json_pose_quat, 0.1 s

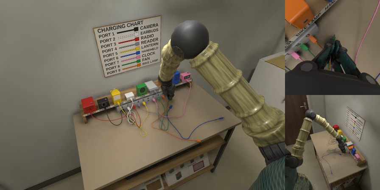R 492 -705 69, -17 -36 -92, -91 42 1, 3. Base. Camera 477 211 852, 18 -74 -64, -98 -19 -5
{"arm": {"position": [0.492, -0.705, 0.069], "rotation": [0.174, 0.528, -0.824, 0.108], "gripper": 0.003}, "base": [0.000, 0.000, 0.000]}

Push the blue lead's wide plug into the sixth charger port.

{"arm": {"position": [0.479, -0.713, 0.058], "rotation": [0.188, 0.419, -0.884, 0.088], "gripper": 0.000}, "base": [0.000, 0.000, 0.001]}
